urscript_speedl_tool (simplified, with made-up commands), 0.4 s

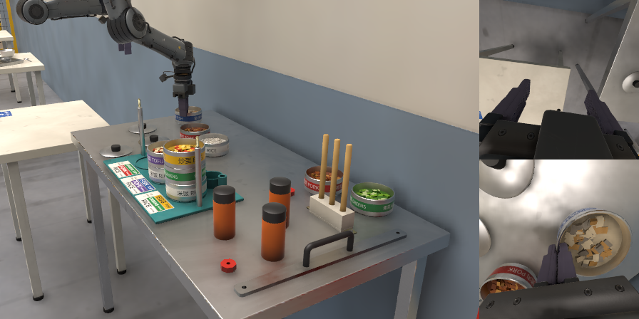R -217 520 1761, 0 100 0, 24 0 97, 6. L -501 324 2064, 0 100 0, 46 0 -89, 94. Base. Camera 583, 0 38 93, 100 0 0

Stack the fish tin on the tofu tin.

right: speedl(in_tool([-0.037, -0.166, -0.114, 0.00, 0.00, 0.00]), a=5)
right: rq_move(255)
left: speedl(in_tool([0.000, 0.000, 0.000, 0.00, 0.00, 0.00]), a=5)
left: rq_move(0)
set_base([0.000, 0.000, 0.000])
